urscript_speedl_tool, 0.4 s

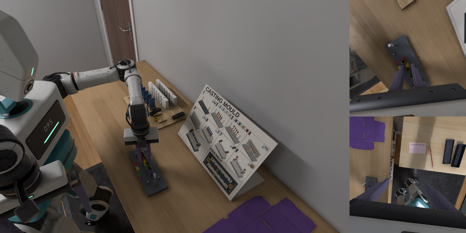R -268 509 206, 0 100 0, -85 0 -52, 128. L -127 755 573, 0 100 0, 99 0 11, 24. Base. Camera 822, 0 67 75, 100 0 0

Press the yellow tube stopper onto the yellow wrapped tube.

speedl(in_tool([0.000, 0.000, 0.000, 0.00, 0.00, 0.00]), a=5) # right
rq_move(0) # right
speedl(in_tool([0.001, 0.001, -0.027, 0.00, 0.00, 0.00]), a=5) # left
rq_move(217) # left
set_base([0.000, 0.000, 0.000])
